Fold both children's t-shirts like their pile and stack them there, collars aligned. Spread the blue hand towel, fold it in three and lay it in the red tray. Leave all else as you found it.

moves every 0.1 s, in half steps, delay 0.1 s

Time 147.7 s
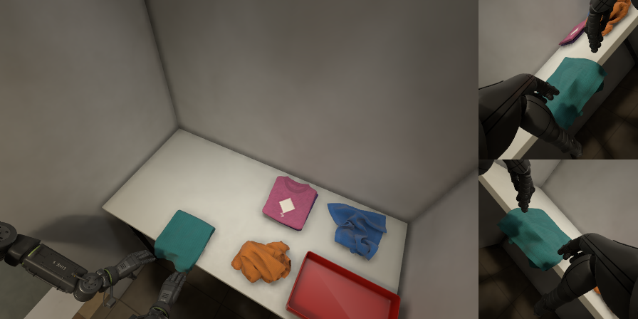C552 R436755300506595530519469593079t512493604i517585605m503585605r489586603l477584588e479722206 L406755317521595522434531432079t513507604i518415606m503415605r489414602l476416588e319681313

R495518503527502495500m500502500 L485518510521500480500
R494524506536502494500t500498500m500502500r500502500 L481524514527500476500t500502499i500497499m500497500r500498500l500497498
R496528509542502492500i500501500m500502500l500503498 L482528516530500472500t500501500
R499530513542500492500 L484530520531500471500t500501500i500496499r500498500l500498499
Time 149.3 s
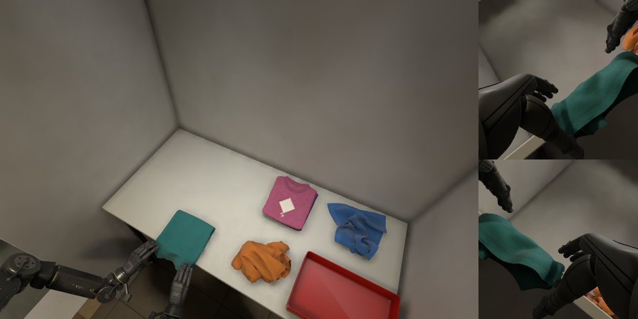C552 R441770315518553583511415552080t512490603i517588604m503590605r489590602l476588586e462731208 L407770334559553561463585462080t513510603i518411604m503411605r489410602l477412586e324710300

hold
R502498499
hold
hold
R502498499
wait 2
R502500499
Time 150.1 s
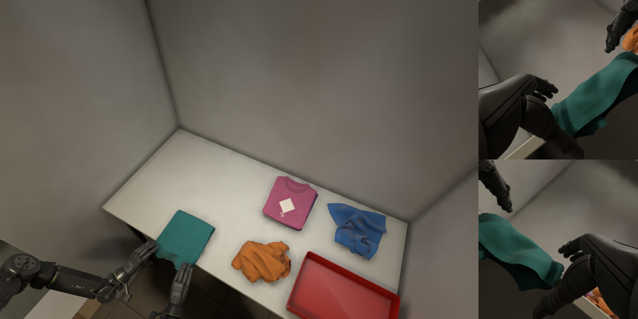C552 R441770315518553583511415552080t512490603i517588604m503590605r489590602l476588586e462731208 L407770334559553561463585462080t513510603i518411604m503411605r489410602l477412586e324710300

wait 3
R501496497
Re502508496 Le497502502
Re505516492 Le493506504
Re508524490 L501496497e488510507
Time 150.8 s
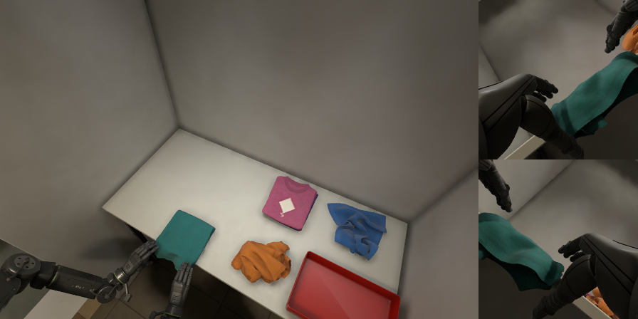C552 R441770315518553583511415552080t512490603i517588604m503590605r489590602l476588586e462732208 L407770334559553561463585462080t513510603i518411604m503411605r489410602l477412586e324710300

Re513530490 Le484514508
Re514536489 Le480516510
Re516542488 L500496500e478520509
Re514546489 Le478522509
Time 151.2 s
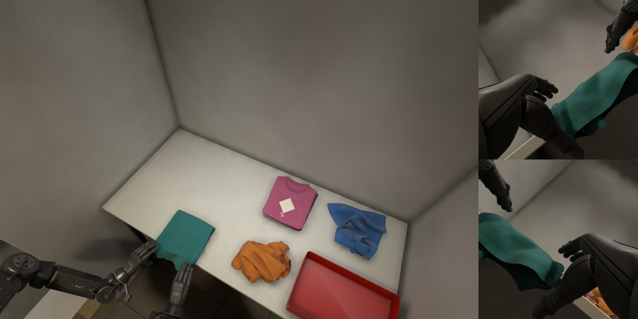C552 R441770315518553583511415552080t512490603i517588604m503590605r489590602l476588586e464736206 L407770334559553561463585462080t513510603i518411604m503411605r489410602l477412586e321712301

Re514548489 Le478524509
Re515548490 Le479524508
Re514546492 Le481524507
Re513542494 Le482524504
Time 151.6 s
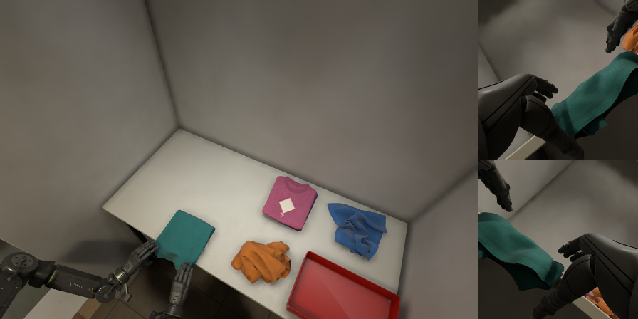C552 R441770315518553583511415552080t512490603i517588604m503590605r489590602l476588586e466744204 L407770334559553561463585462080t513510603i518411604m503411605r489410602l477412586e317716303

Re510538496 L501500497e484522505
R499500498e509532499 Le488520503
Re507526500 Le490516504
hold
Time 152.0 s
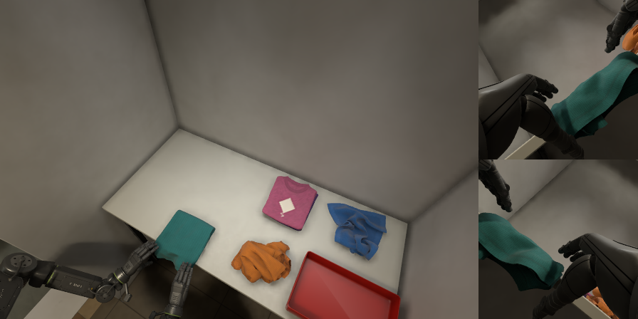C552 R441770315518553583511415552080t512490603i517588604m503590605r489590602l476588586e468751203 L407770334559553561463585462080t513510603i518411604m503411605r489410602l477412586e314720304

hold
hold
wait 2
Lt500502499i500497499m500499499
Lt500508497i500491496m500494497r500497498l500499499
